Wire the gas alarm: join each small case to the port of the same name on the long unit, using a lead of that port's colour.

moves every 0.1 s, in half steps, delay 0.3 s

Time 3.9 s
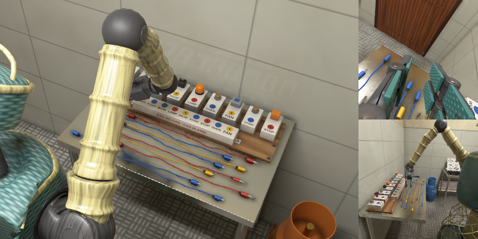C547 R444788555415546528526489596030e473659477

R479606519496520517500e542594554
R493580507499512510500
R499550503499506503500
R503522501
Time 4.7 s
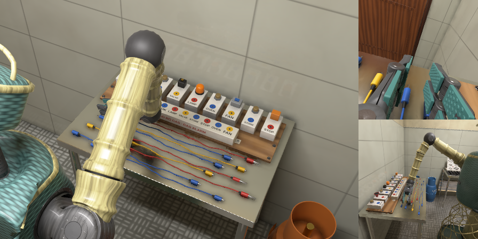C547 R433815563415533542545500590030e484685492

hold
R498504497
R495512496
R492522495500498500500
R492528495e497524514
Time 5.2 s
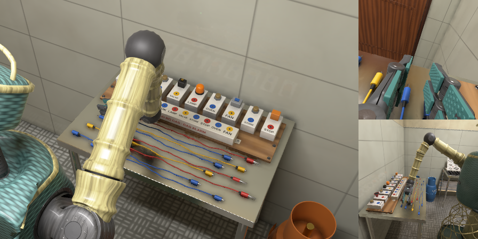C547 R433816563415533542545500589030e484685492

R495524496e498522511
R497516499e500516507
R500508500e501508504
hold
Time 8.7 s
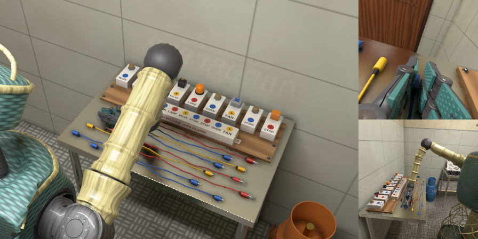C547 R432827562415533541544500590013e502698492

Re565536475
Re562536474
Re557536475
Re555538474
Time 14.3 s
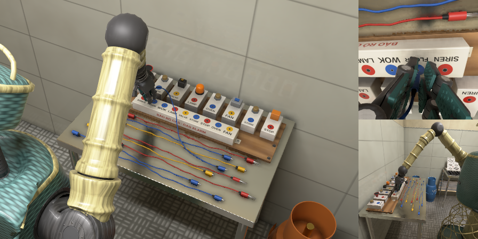C547 R480810575523595523430500571013e472665482

hold
hold
R499514498
R501528497
R501534497
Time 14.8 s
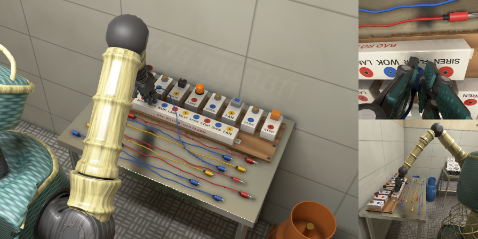C547 R480812575523594523430500571013e473666482

R501530497497500499500
R501526497
hold
R502512499
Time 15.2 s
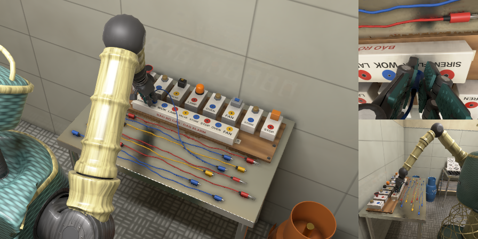C547 R480814575524594525430499571013e469667484

R500500500
R500498500
hold
hold
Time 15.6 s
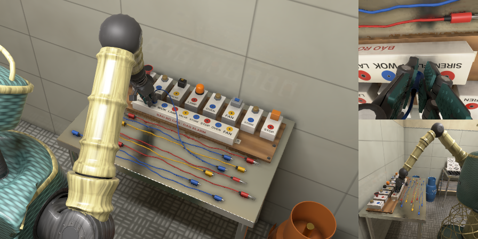C547 R480814575525594524430500571013e470667484

hold
R500498500500500500510
hold
hold
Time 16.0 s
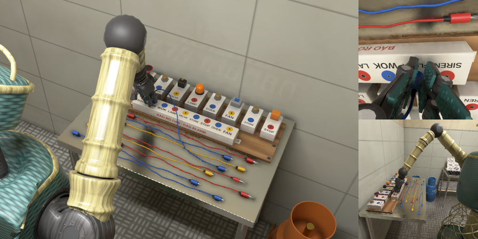C547 R480814575524594523430500571013e471667484

hold
R497496499
R494482494
R488458489500500500507e508472476
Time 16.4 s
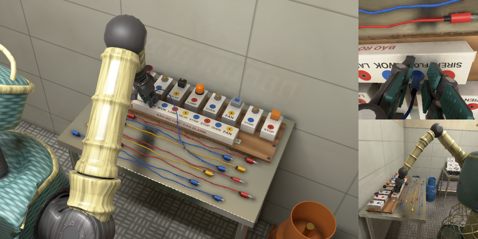C547 R480814575524594523430500571023e471667484

R481426481
R479400471497498499500
R480384463490492499500
R493388449482486498500e550446427
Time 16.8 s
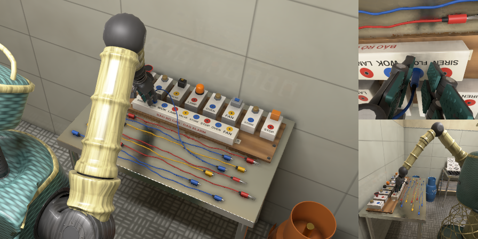C547 R478808573524594523430500571028e472661478

R526412430471478495500e575464432
R555442416462470493500e586480444
R575474413455464493500e585498462
R581498416451462491500e573514481
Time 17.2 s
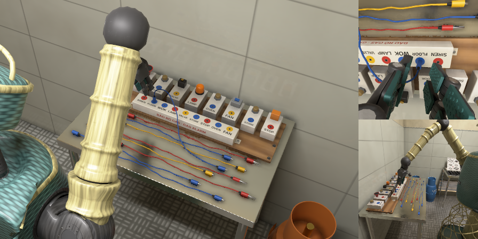C547 R476784564524596517425508565030e480649463

R586514423449460491500e559524495
R586520427447458489500e543528508
R584522431447456489500e531528515
R583524434445456488500e521528522
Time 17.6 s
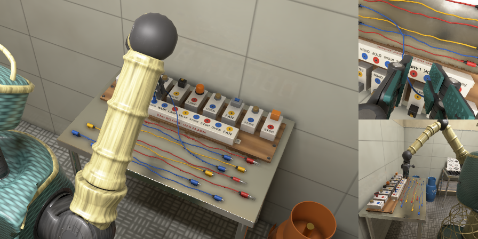C547 R492779546528596493412529537030e496650457

R580524436445456488500e514528525
R580524439445456488500e506526524
R581524438446454487500e500524526
R581524438446454487500e499522527
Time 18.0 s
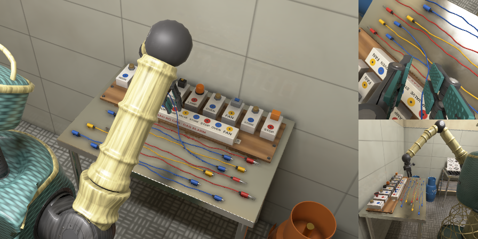C547 R509784532542586469409542493030e502655460

R580526436446456487500e497524528
R580530436446456487500e495526529
R580540436447456489500e496530531
R577552438450458489500e496538538
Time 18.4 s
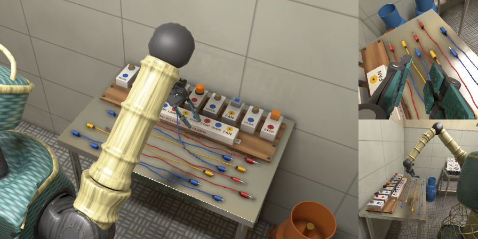C547 R527789519560567457422537449030e502660465

R568574446453462490500e497558554
R554594458457464490500e497580569
R535606473467472493500e495590573
R519600485478480495500e496588564
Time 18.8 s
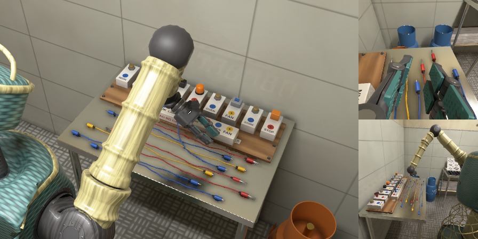C547 R543798506578545458446517418030e502668473

R507574493489490498500e499568543
R501544497e503540522
R499518498
R499504498
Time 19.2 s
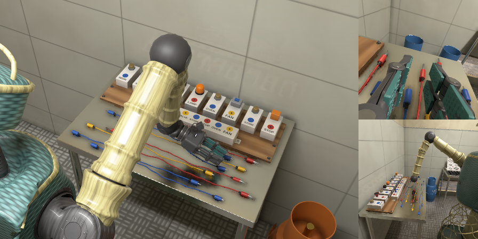C547 R550819500587533464462500408030e502685485

hold
hold
R500502500500498500489
R502504503
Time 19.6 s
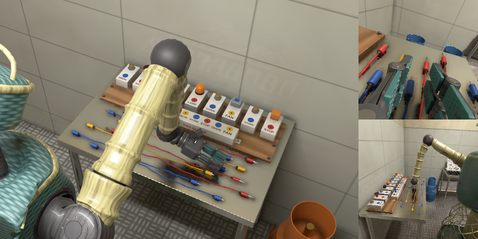C547 R550822500587533464462500407030e502687486

R502506506
R502508506
R502510503
R501510502
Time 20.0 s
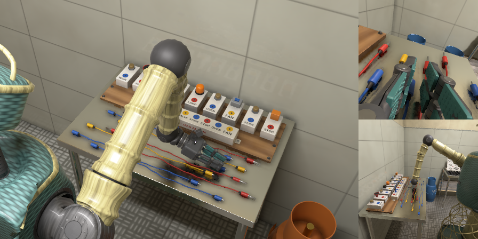C547 R550823501588533465463500407019e502688487

R501510502
R500510500
R500512500
R500512500500498500500
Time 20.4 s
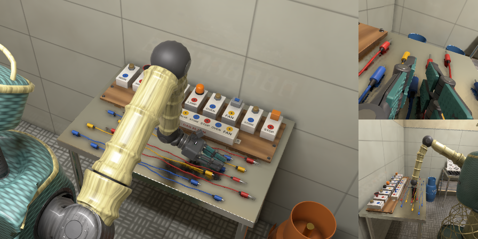C547 R550825501588533465463500407019e502690488

R500512500
R500500500500500500500
hold
hold
